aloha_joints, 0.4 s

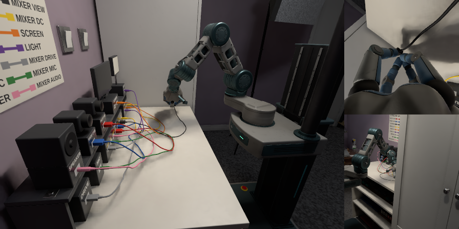R joints 71 -84 29 118 50 33 -10, 443 -316 56, -1 -67 -74, 99 -8 6, 18, tips 0 -26 157, 6 0 157, 0 11 160, -7 0 158. Torso joints 543. Base. Camera 553 721 430, -10 -91 -40, -99 10 1
[1.248, -1.466, 0.500, 2.062, 0.879, 0.569, -0.174, 0.11, 0.000, -0.026, 0.157, 0.006, 0.000, 0.157, 0.000, 0.011, 0.160, -0.007, 0.000, 0.158, 0.543, 0.000, 0.000, 0.000]

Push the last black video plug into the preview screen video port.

[1.213, -1.548, 0.312, 2.135, 0.912, 0.580, -0.348, 0.02, 0.000, -0.006, 0.147, -0.025, 0.000, 0.134, 0.000, -0.026, 0.133, 0.025, 0.000, 0.135, 0.543, 0.000, 0.000, -0.001]
